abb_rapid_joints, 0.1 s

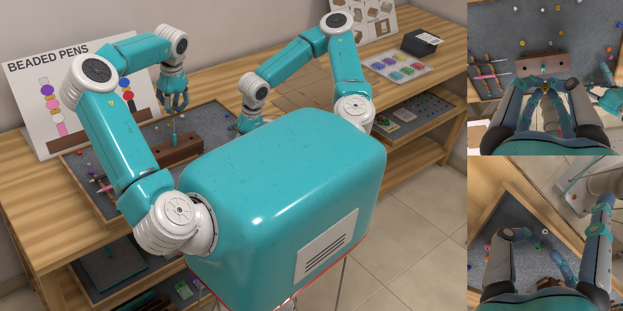R joints 101 66 -100 133 92 -67 -2, 340 -210 52, 0 -1 -100, 5 100 -1, 24, tips 0 -19 111, 90 0 114, 0 19 111, -97 0 108. L joints 122 29 -91 82 -63 76 18, 464 -23 207, 10 -7 -99, 56 -82 12, 13, tips 0 13 123, 13 0 123, 0 -13 123, -13 0 123. Torso joints 336. Base. Camera -418 564 930, 56 -52 -65, -65 -76 6
T_ROB_R: MoveAbsJ [101.4,66.1,-99.7,133.3,92.3,-66.9,-2.2], vmax, fine, tool0;
T_ROB_R: g_MoveTo 24.1;
T_ROB_R: Set_thumb [0.0,-18.9,111.2];
T_ROB_R: Set_index [89.9,0.0,113.9];
T_ROB_R: Set_middle [0.0,18.7,111.1];
T_ROB_R: Set_ring [-96.5,0.0,108.2];
T_ROB_L: MoveAbsJ [121.6,28.9,-91.2,81.6,-63.2,76.0,17.9], vmax, fine, tool0;
T_ROB_L: g_MoveTo 12.6;
T_ROB_L: Set_thumb [0.0,12.5,123.0];
T_ROB_L: Set_index [13.0,0.0,122.9];
T_ROB_L: Set_middle [0.0,-13.5,122.6];
T_ROB_L: Set_ring [-13.0,0.0,122.8];
Set_torso [335.7];
Set_base [0.0,0.0,0.0];

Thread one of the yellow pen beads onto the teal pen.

T_ROB_R: MoveAbsJ [101.4,66.1,-99.7,133.3,92.2,-67.0,-2.1], vmax, fine, tool0;
T_ROB_R: g_MoveTo 24.3;
T_ROB_R: Set_thumb [0.0,-18.5,111.6];
T_ROB_R: Set_index [93.6,0.0,110.5];
T_ROB_R: Set_middle [0.0,19.2,111.1];
T_ROB_R: Set_ring [-96.8,0.0,108.0];
T_ROB_L: MoveAbsJ [121.5,30.0,-91.4,85.2,-63.6,74.8,20.1], vmax, fine, tool0;
T_ROB_L: g_MoveTo 0.0;
T_ROB_L: Set_thumb [0.0,10.7,122.4];
T_ROB_L: Set_index [9.4,0.0,121.5];
T_ROB_L: Set_middle [0.0,-10.6,122.0];
T_ROB_L: Set_ring [-10.3,0.0,121.5];
Set_base [-0.2,0.0,0.0];
